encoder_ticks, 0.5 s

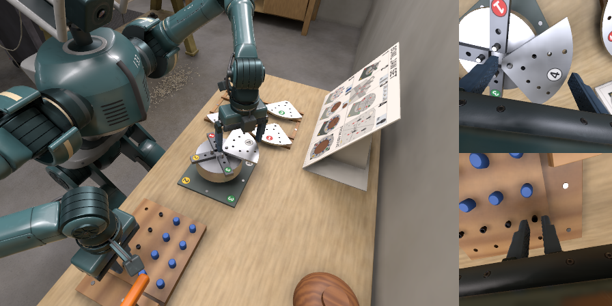R joints 130 81 -121 127 -80 93 -135, 334 -337 56, -1 0 -100, 0 -100 0, 19. L joints 130 14 -120 93 -51 74 17, 440 40 116, 0 0 -100, 70 71 0, 106. Torso joints 255. Base. Camera 592 -429 617, -24 62 -75, 91 41 5
3526,2967,669,3490,1135,3112,509,19,3524,2212,678,3106,1470,2888,2245,106,255,0,0,2048

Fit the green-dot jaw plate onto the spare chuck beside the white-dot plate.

3526,2967,669,3490,1135,3112,509,19,3497,2299,736,3116,1414,2965,1907,106,255,0,0,2048
